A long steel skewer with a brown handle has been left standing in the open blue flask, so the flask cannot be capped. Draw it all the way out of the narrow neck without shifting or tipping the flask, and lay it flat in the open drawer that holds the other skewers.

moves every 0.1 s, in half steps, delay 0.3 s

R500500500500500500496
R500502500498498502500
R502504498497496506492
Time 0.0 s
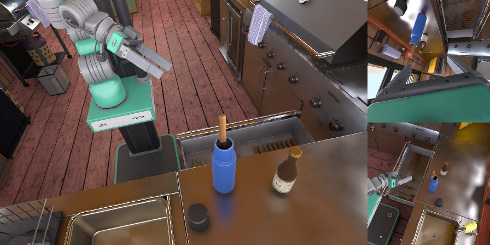C546 R479581380577556470507539592110e386539479

R505508493490490515500
R509514487483482526493
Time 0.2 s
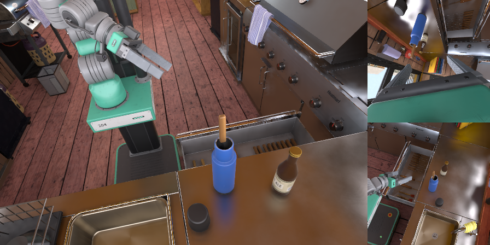C546 R479581380577557470506540591110e386539478

R514518482471474533500
R521524476462466540496
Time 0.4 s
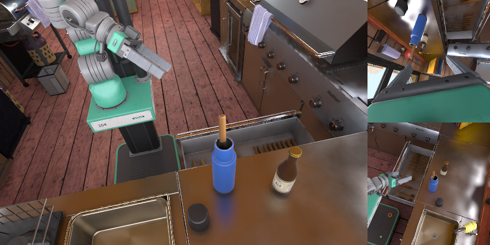C546 R480582379575559470502543590102e385538477

R527524471452460539500
R531522467444456538496
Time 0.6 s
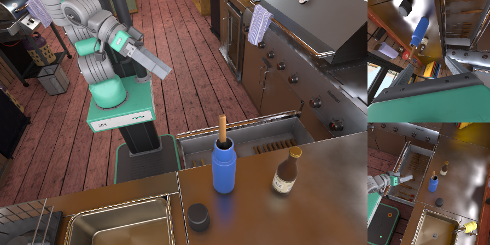C546 R481584378570565471489550586098e384536472

R535520466440454537500
R537518466440452537496
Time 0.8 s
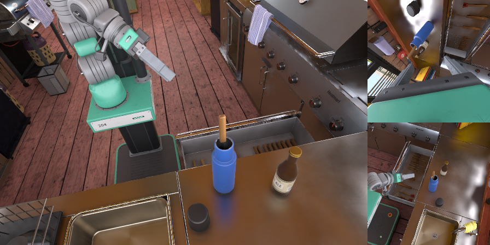C546 R484587375565570470469560574094e384535467

R536518464440452537500
R534518464442452538496
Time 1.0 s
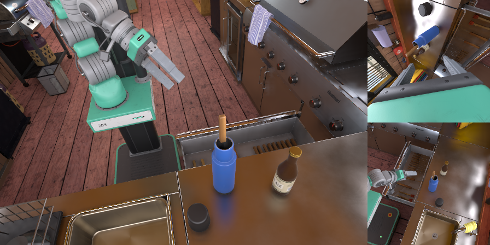C546 R487589371561572466450568554090e383534462

R535518466444454542500
R535520466446454544496
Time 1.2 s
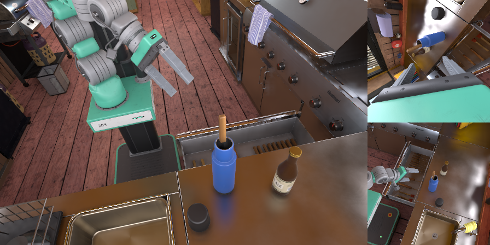C546 R491591368558572461434569529086e385533458

R535520466445456546500
R533518468443458546496
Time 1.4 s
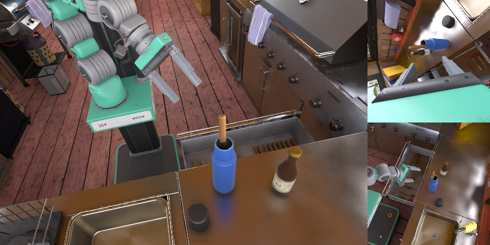C546 R495592364554572456421562504082e387532454

R529514471444462540500
R527512471445468534496
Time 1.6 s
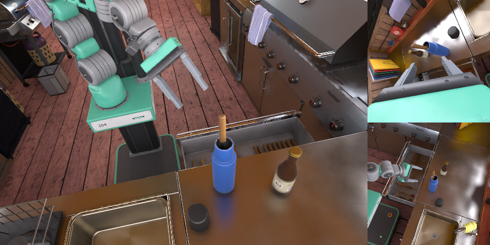C546 R498595361550572451414546480078e391531450

R519506474452476523500
R514504480460482516496
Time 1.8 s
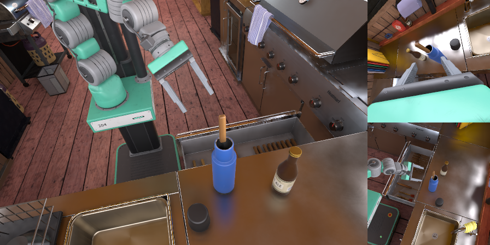C546 R501596358547569444412527461074e395531447

R509502487469486511500
R505502493481492506500
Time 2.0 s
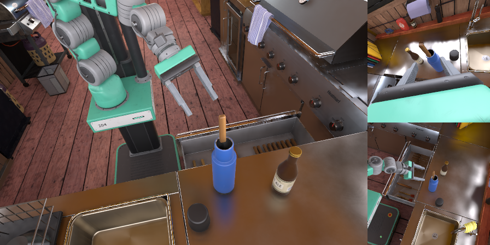C546 R504597355546563437415511449070e397531445

R504500496490496501500
hold
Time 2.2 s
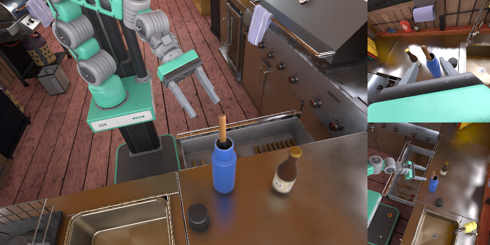C546 R505598353547557433417501444066e398532445

hold
R500500500
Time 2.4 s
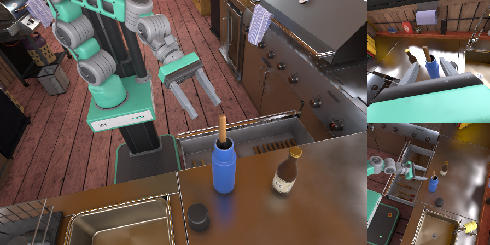C546 R505598353547555431418498442066e398532445

R500500500500500500480
R502502496
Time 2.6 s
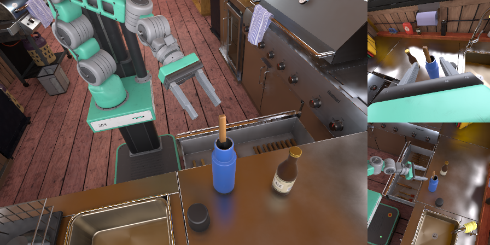C546 R505598353548555431418498442066e398532445

R507506489
R516516478
R525526467
R528530463
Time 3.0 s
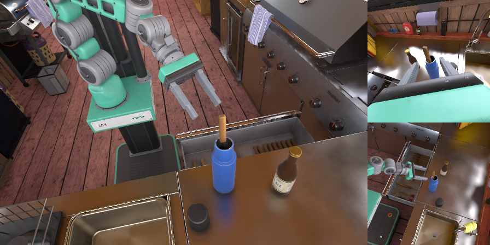C546 R505598352548554431418498442066e399532444

R526530461
R523526467498500500500
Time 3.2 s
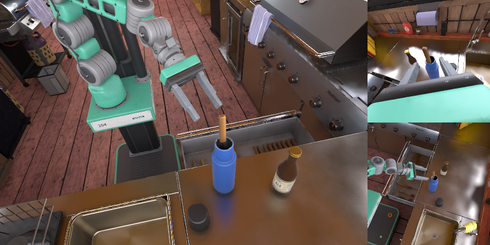C546 R507600350547555431418498442055e403532442

R519522474
R514514480
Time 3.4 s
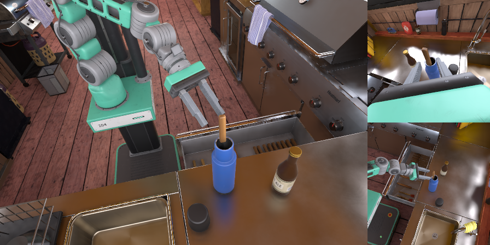C546 R510603346547555431418498442046e408533439

R507510487
R503504494500500500500
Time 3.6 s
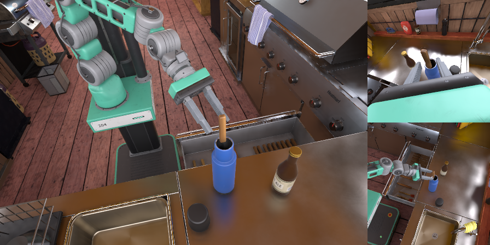C546 R513606342547555431418497442046e411534437

hold
hold
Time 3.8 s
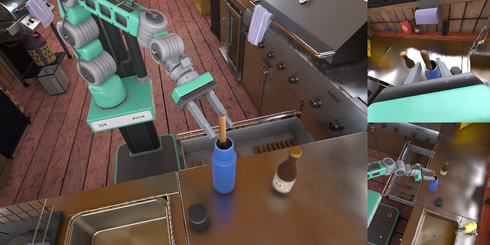C546 R514607340547554431418497443046e412534436

R498500500500500500460
R500500500500500500460
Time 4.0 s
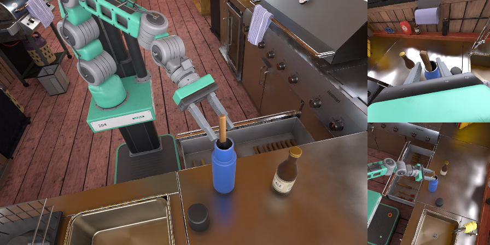C546 R514607340547555431418497443046e413534436

R500500500500500500460
hold
R500498500500500500460
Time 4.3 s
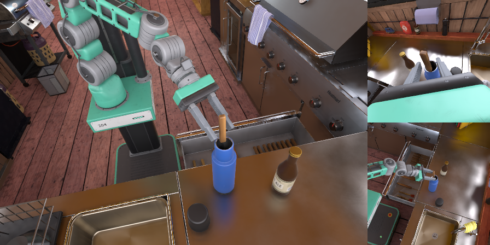C546 R514607340547555431418497443046e413534436

hold
R500500500
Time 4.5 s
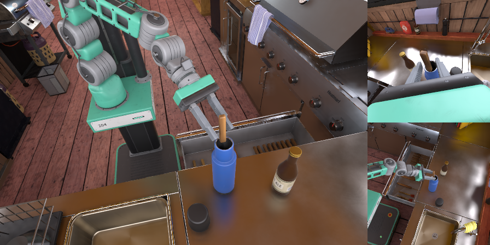C546 R514607340547555431418497443032e413534436

hold
hold
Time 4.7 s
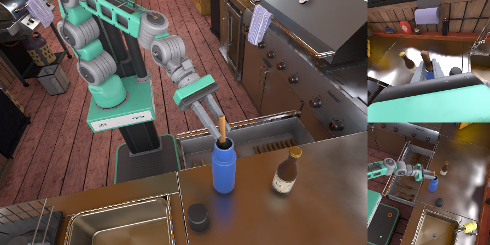C546 R514607340547555431418497443020e413534436

R500496500
R500492500
R500478500
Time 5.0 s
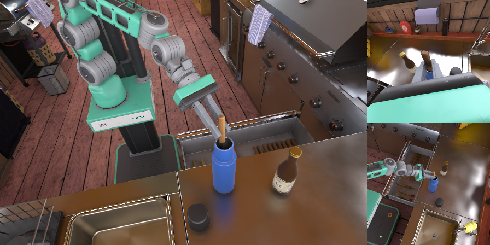C546 R514607340547554431418497443019e413534436

R500464500
R500448498500496500500
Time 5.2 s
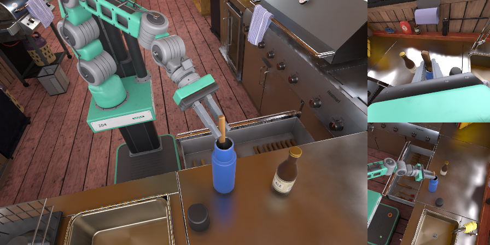C546 R514607340547555431418497443019e413534436

R502434498502494500500
R502420496502492500500
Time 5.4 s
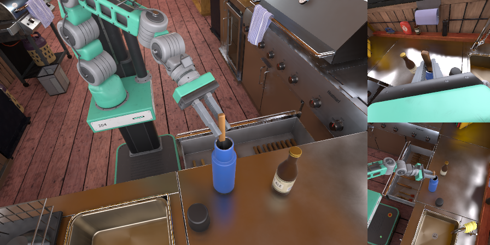C546 R514604340547555431418497443019e412534437

R501412494504490502500
R503406494504488502500
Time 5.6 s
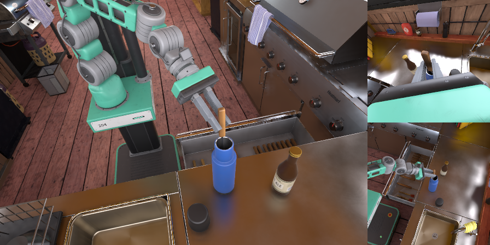C546 R514597340548555432419498441019e410533438

R503404492504486500500
R503402492504484500500
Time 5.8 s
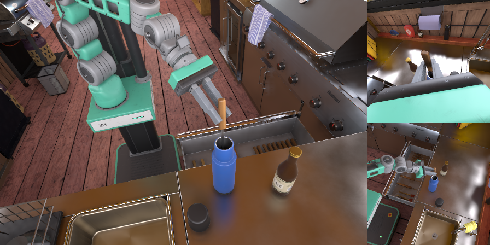C546 R514591340550555433421498439019e409533438

R503402492504484500500
R501402494502486500500
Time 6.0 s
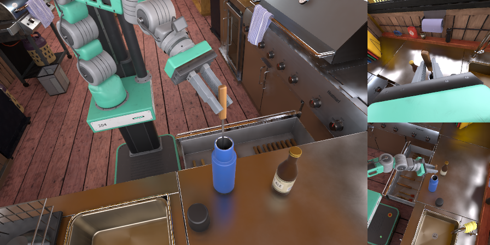C546 R515579339553557437424499435019e406532439

R502404498502488500500
R502410500502490500500
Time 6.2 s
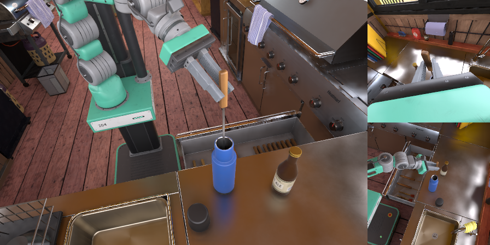C546 R515569338557558441428500430019e406531438

R502420498500494500500
R500442498500496500500
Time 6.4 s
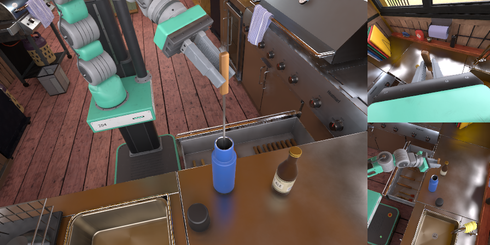C546 R515559337559559444431500427019e406531437

R500462500
R500478500
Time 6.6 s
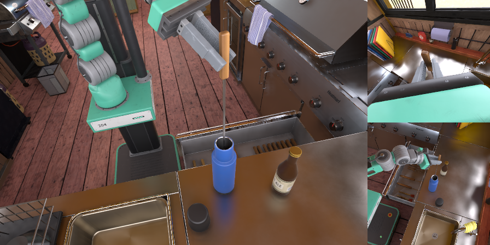C546 R515551337560559446433500426019e408532436

hold
hold
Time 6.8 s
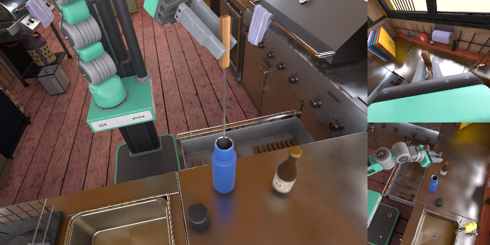C546 R515546337561559447434500425019e408532435

hold
R501498510500498502500
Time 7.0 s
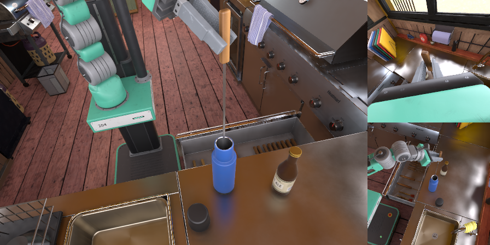C546 R515545337561559447434500425019e409532434

R503494524502496504500
R507492549503492508500
R512498571503488512500
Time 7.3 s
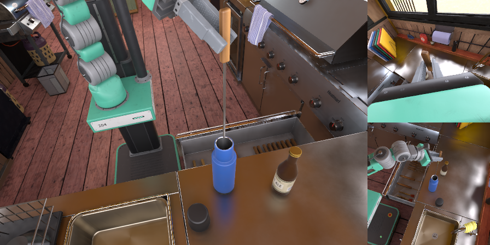C546 R515545337561559447434500425019e409532434

R520514594502480516500
R528532608500474520500
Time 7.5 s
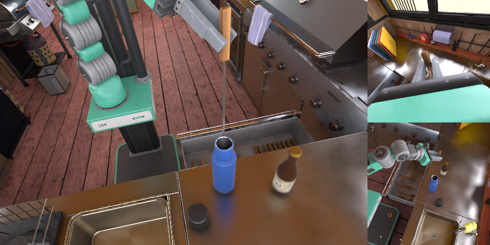C546 R516545340560561448435500424019e408531435

R532554611498470520500
R535574605494468519500
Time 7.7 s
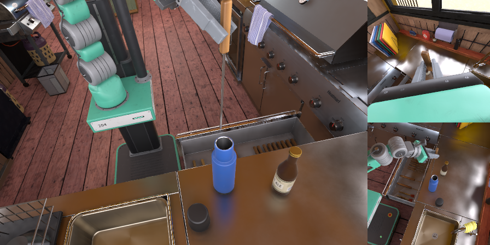C546 R517545348560564452439497421019e407531437

R539586596490466515500
R539592586487468513500
